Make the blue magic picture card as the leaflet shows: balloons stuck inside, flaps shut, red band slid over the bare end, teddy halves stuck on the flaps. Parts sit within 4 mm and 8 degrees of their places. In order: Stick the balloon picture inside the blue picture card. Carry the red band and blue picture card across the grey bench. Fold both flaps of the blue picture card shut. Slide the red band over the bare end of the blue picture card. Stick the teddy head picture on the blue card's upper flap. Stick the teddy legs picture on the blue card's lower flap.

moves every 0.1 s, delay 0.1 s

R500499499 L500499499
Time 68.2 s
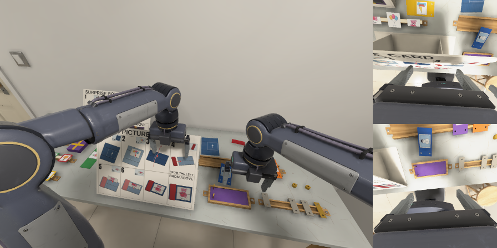C537 R546617317500600500598500482110e579541248 L485609344500600500598500482110e440541280

R500498499 L500498499
R500494499e500494500 L500493499e500494500
R500487499e500487500 L500487499e500487500
R500480499e500480501 L500480499e500480500
R500476499e500478500 L500476499e500478500
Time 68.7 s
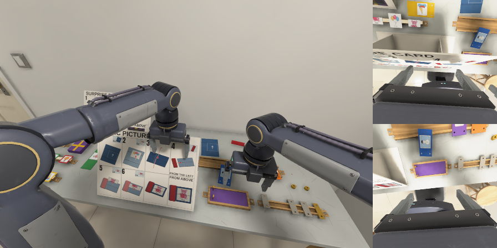C537 R546616317500600500598500482110e579542248 L485609344500600500598500482110e440542280

R500472499e500477499 L500471499e500477500
R499472499e500478499 L500472499e500478500
R499476499e500478500 L500477499e500478500
R500479499e500478501 L500479499e500478500
R500479499e500478501 L500478499e500478500
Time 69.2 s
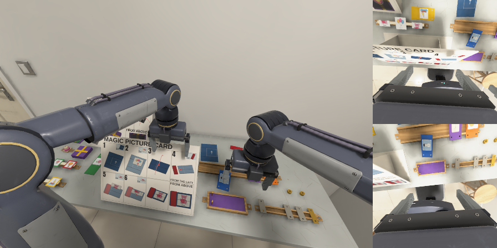C537 R546615317500600500598500482110e579542248 L485608344500600500598500482110e440542280

R500478499e500479500 L500478499e500479500
R500478499e500479500 L499479499e500479500
R500478499e500478500 L499478499e500478500
R500479499e500478501 L500478498e500478500
R499478499e500478501 L500478498e500478500
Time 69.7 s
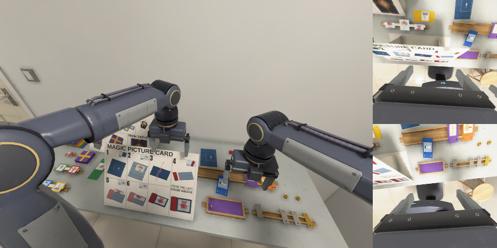C537 R546615317500600500598500482110e579542248 L485608344500600500598500482110e440542280

R499477499e500478500 L500478499e500478500
R500478499e500479500 L500478499e500479501
R500479499e500478500 L500478499e500478501
R500478499e500478500 L500478499e500478500
R500479499e500479501 L499480499e501479500
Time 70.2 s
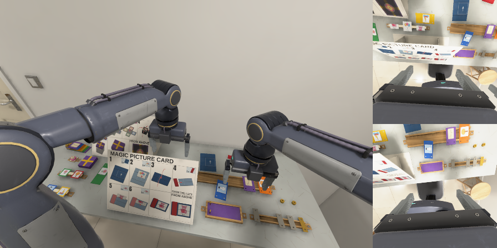C537 R546615317500600500598500482110e579542248 L485608344500600500598500482110e440542280

R500483499e500479501 L500483499e501479501
R500490499e500483502 L500489499e500484501
hold
hold
hold
